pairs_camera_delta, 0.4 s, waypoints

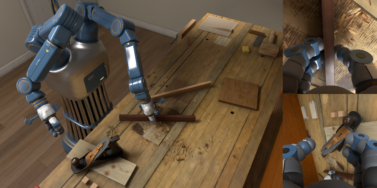R -345 150 976, 52 85 6, -41 18 90, 48, tips 0 -36 116, 15 34 117, -15 34 117. L 66 117 1238, 37 73 58, -3 63 -78, 10, tips 0 16 116, 15 -16 117, -15 -17 117. Camera 1013, -4 -69 -72

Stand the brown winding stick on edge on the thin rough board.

R: position x=+0 y=+0 z=+0 rotation rx=+0.4 ry=+0.5 rz=+0.6 grip=+1 thumb thumb_x=+0 thumb_y=+0 thumb_z=-1 index index_x=+0 index_y=+0 index_z=+0 middle middle_x=+0 middle_y=+0 middle_z=+0 | L: position x=+0 y=+1 z=+1 rotation rx=+0.2 ry=-0.4 rz=+0.1 grip=+5 thumb thumb_x=+0 thumb_y=+3 thumb_z=+0 index index_x=+0 index_y=-2 index_z=+0 middle middle_x=+0 middle_y=-2 middle_z=+0
